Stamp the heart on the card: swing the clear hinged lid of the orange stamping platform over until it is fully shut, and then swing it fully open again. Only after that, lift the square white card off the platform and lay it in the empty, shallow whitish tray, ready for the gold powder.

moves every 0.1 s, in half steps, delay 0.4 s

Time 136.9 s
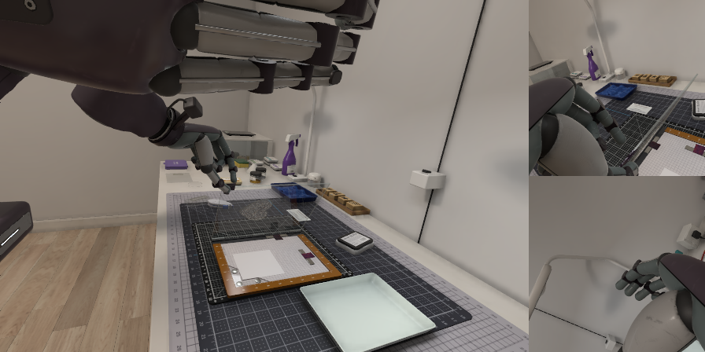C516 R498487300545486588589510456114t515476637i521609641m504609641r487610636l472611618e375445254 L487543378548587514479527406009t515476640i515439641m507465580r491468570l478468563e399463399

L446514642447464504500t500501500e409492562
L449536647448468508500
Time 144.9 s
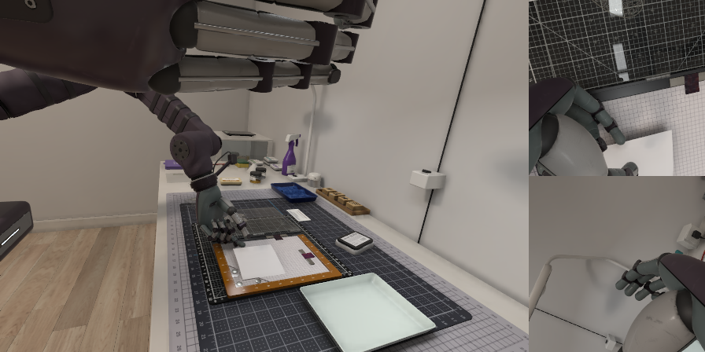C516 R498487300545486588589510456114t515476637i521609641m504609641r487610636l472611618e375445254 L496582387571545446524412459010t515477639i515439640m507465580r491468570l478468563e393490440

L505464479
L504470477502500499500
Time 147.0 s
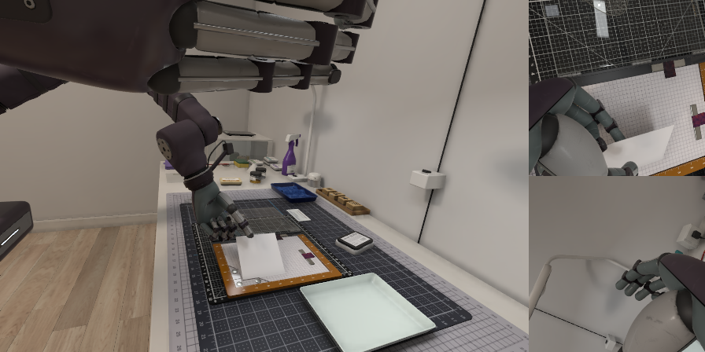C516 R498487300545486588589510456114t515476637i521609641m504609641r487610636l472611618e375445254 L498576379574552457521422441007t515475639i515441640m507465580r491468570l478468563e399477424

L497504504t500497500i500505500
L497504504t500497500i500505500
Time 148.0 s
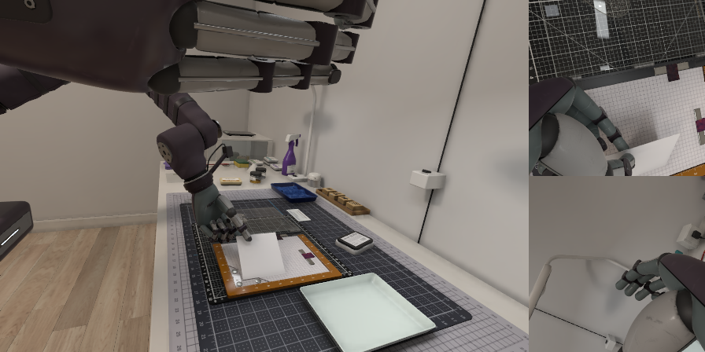C516 R498487300545486588589510456114t515476637i521609641m504609641r487610636l472611618e375445254 L498578381574552457521422441000t515467639i515453641m507465580r491468570l478468563e399478425

L523452487499500498500i501509496m500500496r500500496l500500497
L546454475m500500496r500499496l500499497
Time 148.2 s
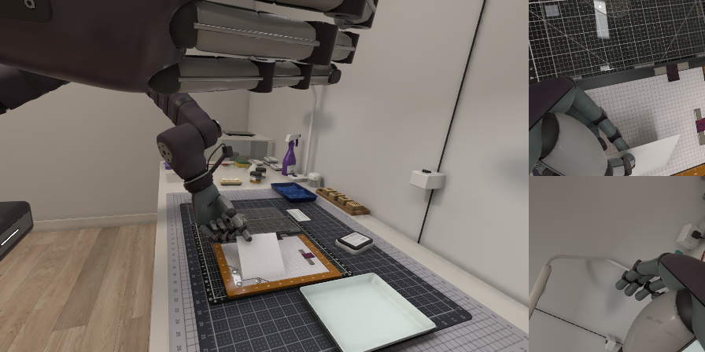C516 R498487300545486588589510456114t515476637i521609641m504609641r487610636l472611618e375445254 L498578381574552457521422441000t515467640i515453641m507465580r491468570l478468563e399478425

L573464455497502499500m500500496r500499496l500499497
L596474442497502499500m500500496r500499497l500499497
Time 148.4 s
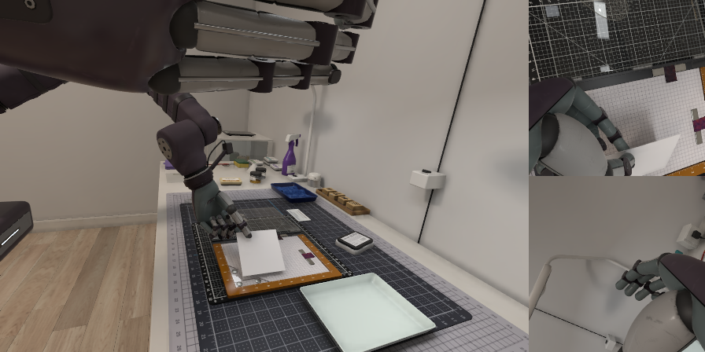C516 R498487300545486588589510456114t515476637i521609641m504609641r487610636l472611618e375445254 L498576381574552457521422441000t515466639i516455640m507465578r491467568l478468561e398477425

L609488433496502497500m500500496r500499497l500499497
L616496429496502497500
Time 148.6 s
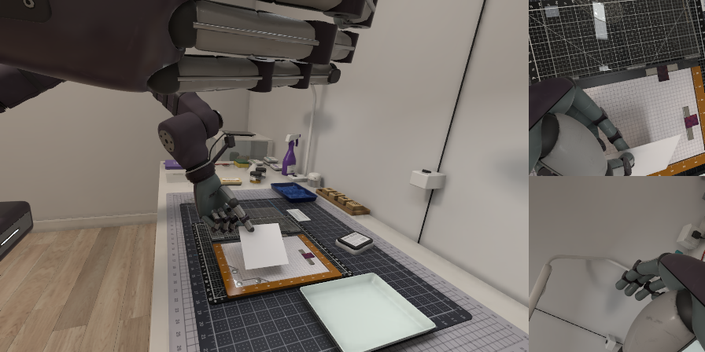C516 R498487300545486588589510456114t515476637i521609641m504609641r487610636l472611618e375445254 L500571380574551457520422441000t516466639i516455640m507465576r491468566l478468559e397476425

L616508429496502497500m500500496r500499497l500499497
L614516430496502497500
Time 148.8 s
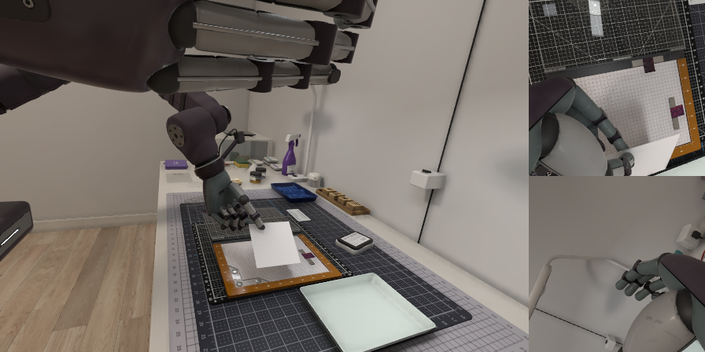C516 R498487300545486588589510456114t515476637i521609641m504609641r487610636l472611618e375445254 L507569376574551456520421442000t516466639i515455640m507464573r491467563l478467557e400478423

L611532432496502497500m500499497r500499498
L604542436496502497500m500499498r500498498l499499499
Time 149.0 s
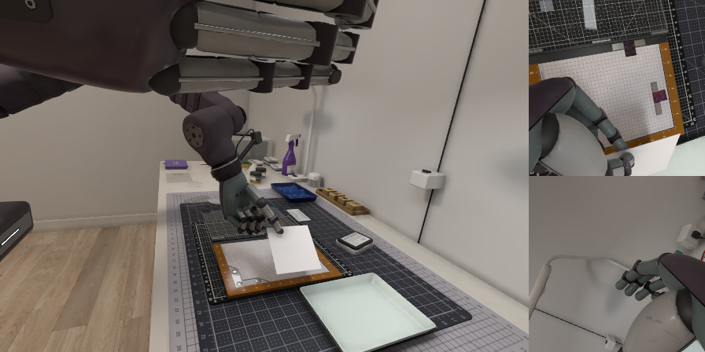C516 R498487300545486588589510456114t515476637i521609641m504609641r487610636l472611618e375445254 L514568372574551455520421442000t516466639i515455640m507464571r491466562l478467556e406482420

L582550450
L559552465
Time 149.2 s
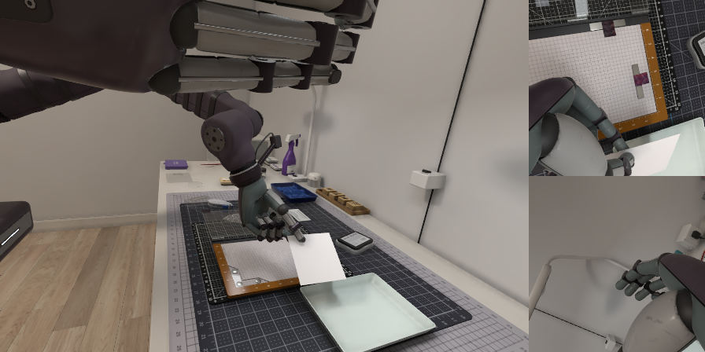C516 R498487300545486588589510456114t515476637i521609641m504609641r487610636l472611618e375445254 L527568364573550454519420443000t516466639i515455640m507464569r491465560l478466554e413489415

L533546482
L516538491499500498500
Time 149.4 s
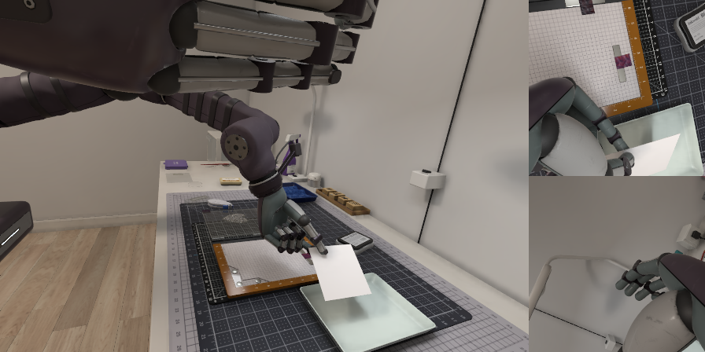C516 R498487300545486588589510456114t515476637i521609641m504609641r487610636l472611618e375445254 L536571358573549453518419444000t516466639i515455640m507464567r491465559l478466553e420497408

L505522497
hold
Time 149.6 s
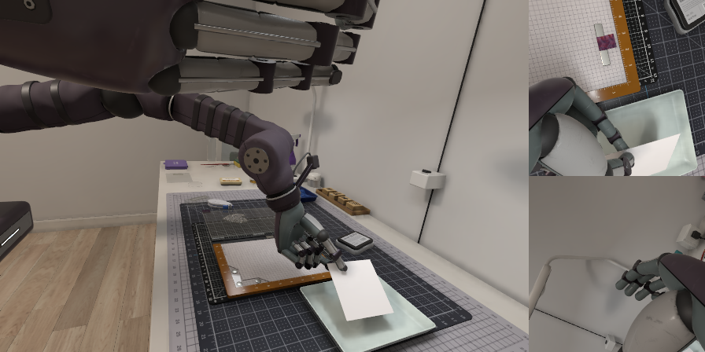C516 R498487300545486588589510456114t515476637i521609641m504609641r487610636l472611618e375445254 L544576353573549452518419445000t516466639i515455640m507463566r491463557l477465552e425507400

L498500501
hold
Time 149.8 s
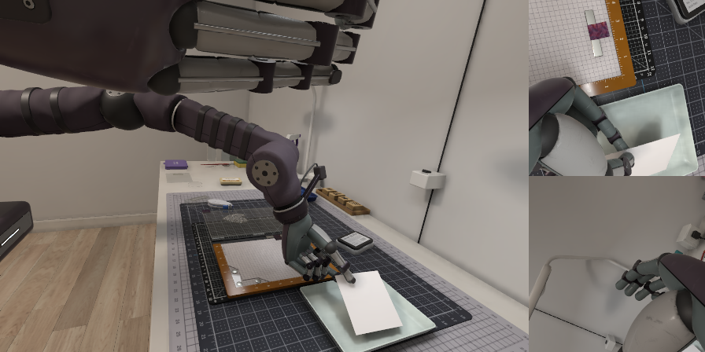C516 R498487300545486588589510456114t515476637i521609641m504609641r487610636l472611618e375445254 L546580352573549452518419445000t516466639i515455640m507463566r491463557l477465552e428512396

hold
L497496499510500501500t500495499i501504498
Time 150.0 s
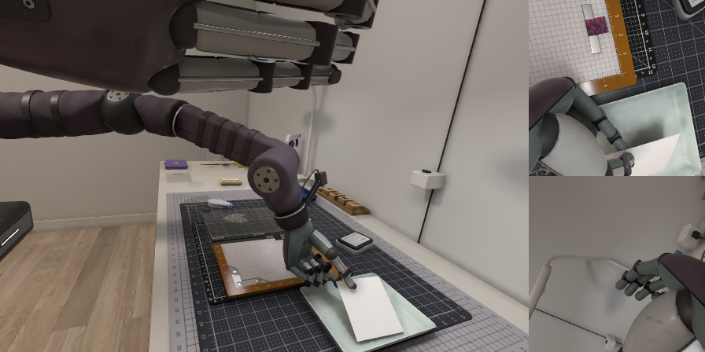C516 R498487300545486588589510456114t515476637i521609641m504609641r487610636l472611618e375445254 L547582351573548452518418445000t516466639i515455640m507463566r491463557l477465552e428515395

L499494498518500504500t500501500i500501500
L498498496526502506500t500502500i500498500
L497506499527500508500t500504500i500496500
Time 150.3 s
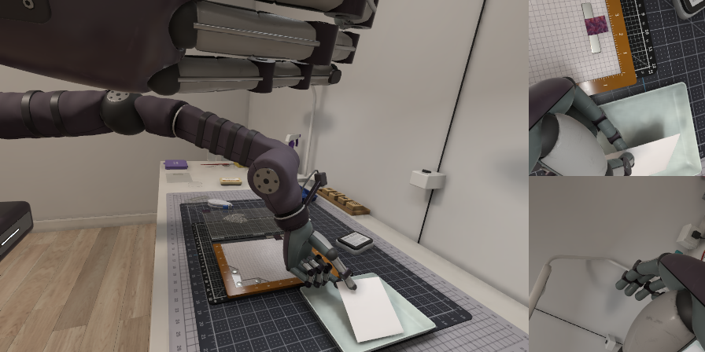C516 R498487300545486588589510456114t515476637i521609641m504609641r487610636l472611618e375445254 L547582351573548452517418445000t516466639i515455640m507463566r491463557l477465552e428515395

L496512502533500509500t500510500i500486500m500500502r500502503l500501502
L496514505535500510500t500512500i500485500m500501506r500502506l501502505
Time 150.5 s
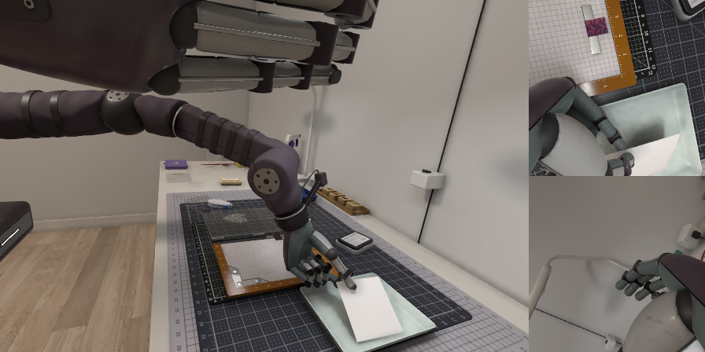C516 R498487300545486588589510456114t515476637i521609641m504609641r487610636l472611618e375445254 L547582351573550453518420443000t515466639i515455640m507463566r491463557l477465552e428515394

L495512507538500511500t500507500i500489500m500501505r500502506l501503507
L495508512538498511500m499502509r500501507l501502507
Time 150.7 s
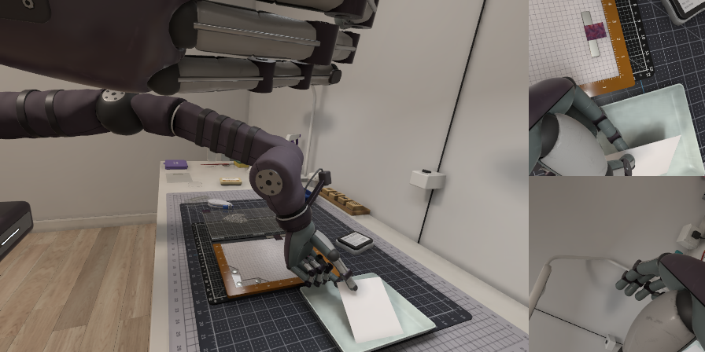C516 R498487300545486588589510456114t515476637i521609641m504609641r487610636l472611618e375445254 L547582351571555456519425437000t515468639i515454640m507463566r491463557l477465552e429515391

L493502513534498508500m499500507r500502506
L491490512529500507500m500500507r500502505l500500503
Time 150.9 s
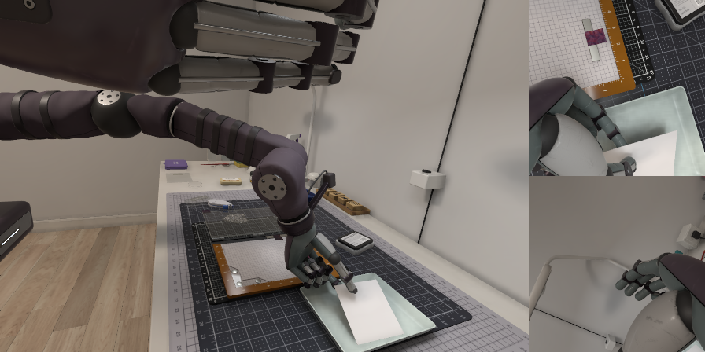C516 R498487300545486588589510456114t515476637i521609641m504609641r487610636l472611618e375445254 L547584352570561462521432430004t515473639i515446640m507463567r491465559l477466554e430516386

L486468512518502504500r500501503
L478444514510504501500
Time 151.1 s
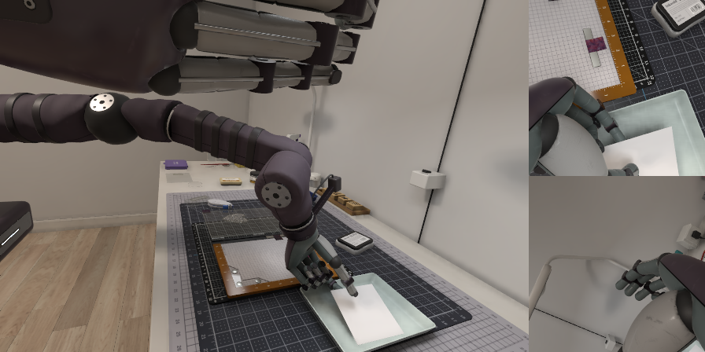C516 R498487300545486588589510456114t515476637i521609641m504609641r487610636l472611618e375445254 L546586353567567469523441423012t515478639i515439640m507464572r491466563l478468558e430518380

L464426518504504500500r500500501
L444416519504506500500
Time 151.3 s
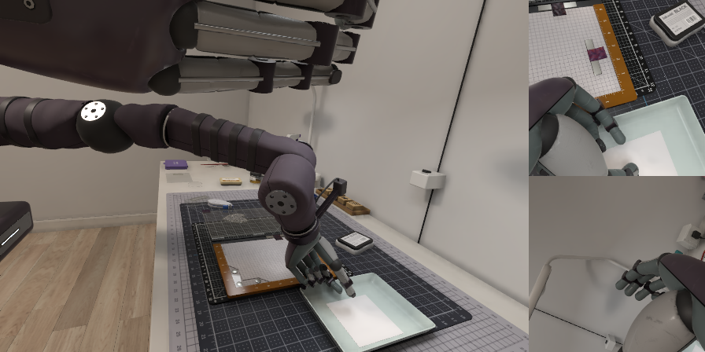C516 R498487300545486588589510456114t515476637i521609641m504609641r487610636l472611618e375445254 L546586354566572476525450417011t515478639i515439640m506465577r491467568l478468561e430521374

L424412519504508500500e460360568
L406412520504510500500
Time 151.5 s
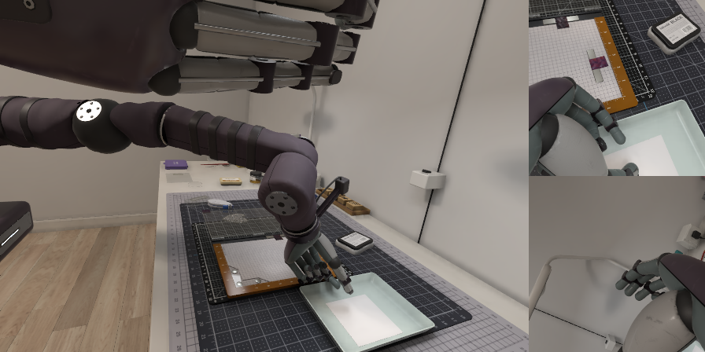C516 R498487300545486588589510456114t515476637i521609641m504609641r487610636l472611618e375445254 L545585355565573479525454415011t515478639i515438640m507465579r491468569l478468562e430521372

L396420523504510500500
L395428521504508500500
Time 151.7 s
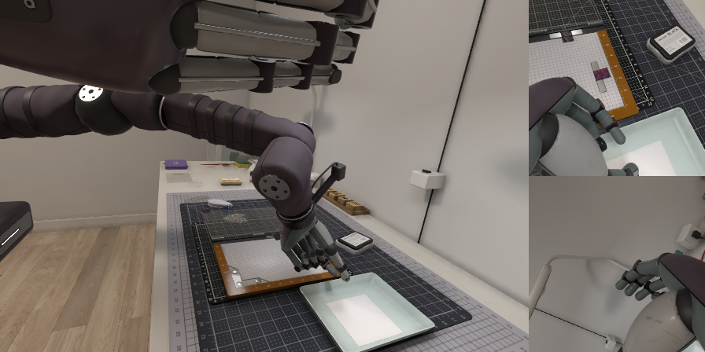C516 R498487300545486588589510456114t515476637i521609641m504609641r487610636l472611618e375445254 L542577357565574480523456413011t515478639i515438640m507465580r491468570l478468562e429513376

L404440516504508500500
L415452512503506501500
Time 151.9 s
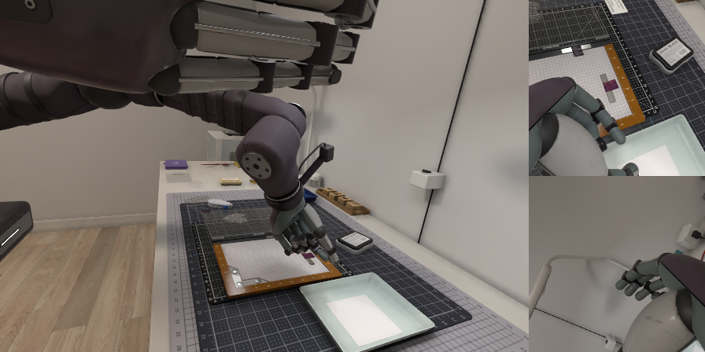C516 R498487300545486588589510456114t515476637i521609641m504609641r487610636l472611618e375445254 L538572358565573479521456413011t515478639i515438640m507465580r491468570l478468562e427501382

L443470509
L471484505501502502500
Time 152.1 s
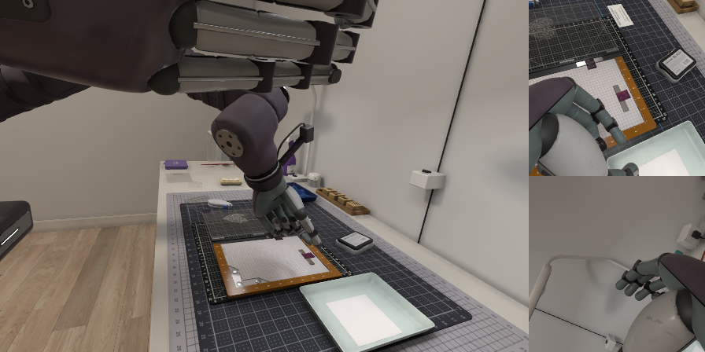C516 R498487300545486588589510456114t515476637i521609641m504609641r487610636l472611618e375445254 L527563360564573478518458411011t515478639i515438640m507465580r491468570l478468562e421489388

hold
hold
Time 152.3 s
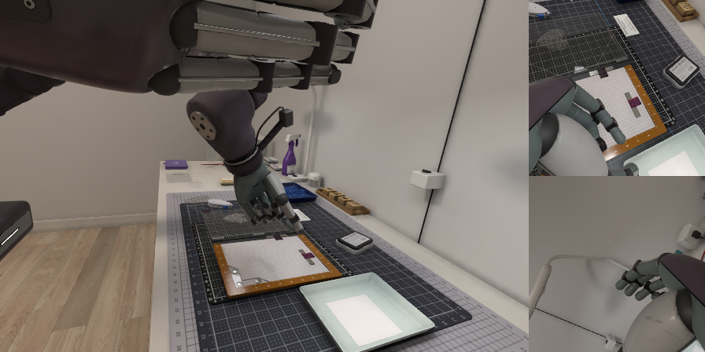C516 R498487300545486588589510456114t515476637i521609641m504609641r487610636l472611618e375445254 L519558361564573478516459410011t515478639i515438640m507465580r491468570l478468562e415480392

hold
hold
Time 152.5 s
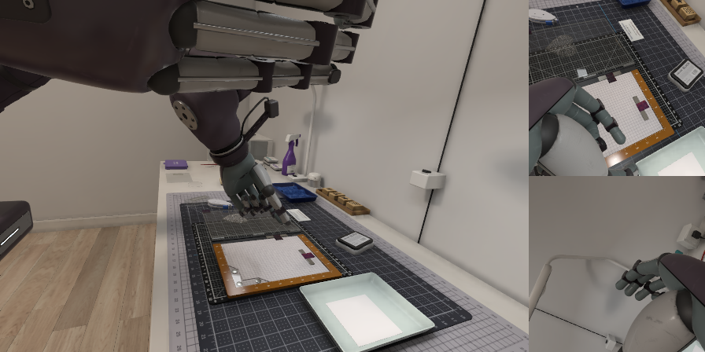C516 R498487300545486588589510456114t515476637i521609641m504609641r487610636l472611618e375445254 L514556362564573477515459410011t515478639i515438640m507465580r491468570l478468562e411474395

hold
hold
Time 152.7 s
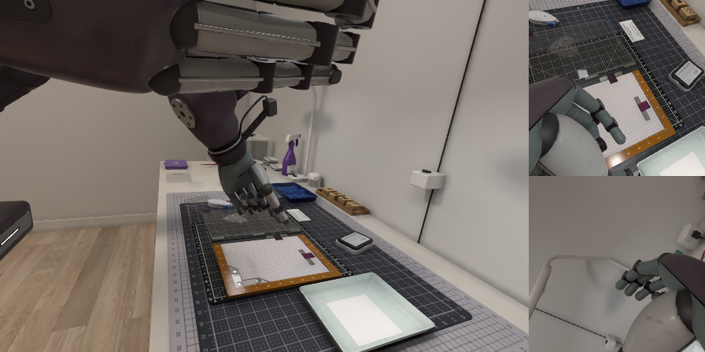C516 R498487300545486588589510456114t515476637i521609641m504609641r487610636l472611618e375445254 L514555362564574477515460410011t515478639i515438640m507465580r491468570l478468562e411474395

hold
L496498502
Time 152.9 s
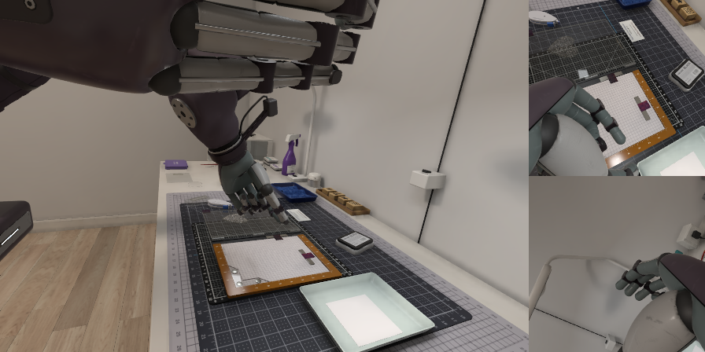C516 R498487300545486588589510456114t515476637i521609641m504609641r487610636l472611618e375445254 L514556362563574477515460410011t515478639i515438640m507465580r491468570l478468562e411474395

hold
hold
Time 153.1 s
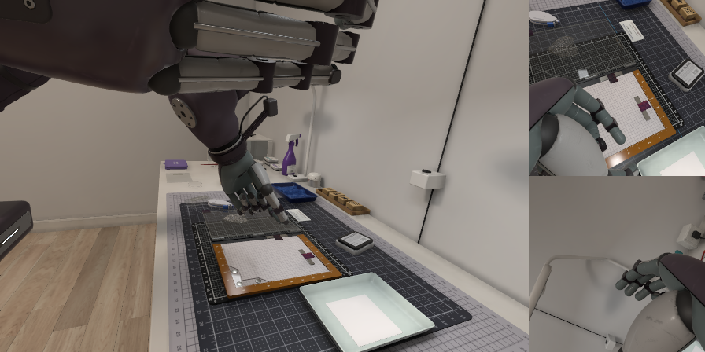C516 R498487300545486588589510456114t515476637i521609641m504609641r487610636l472611618e375445254 L514556362563574477515460410011t515478639i515438640m507465580r491468570l478468562e411474395

hold
hold
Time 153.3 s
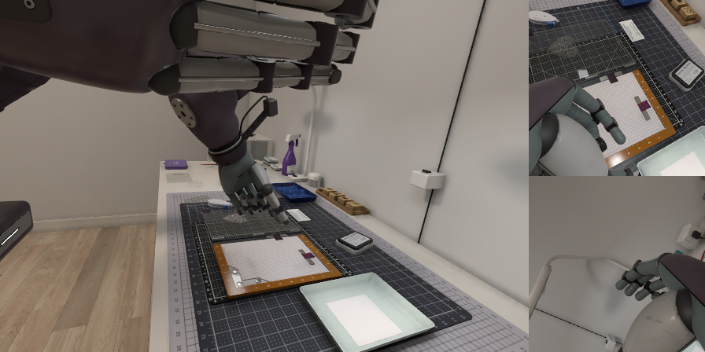C516 R498487300545486588589510456114t515476637i521609641m504609641r487610636l472611618e375445254 L514556362563574477515460410011t515478639i515438640m507465580r491468570l478468562e411474395

done
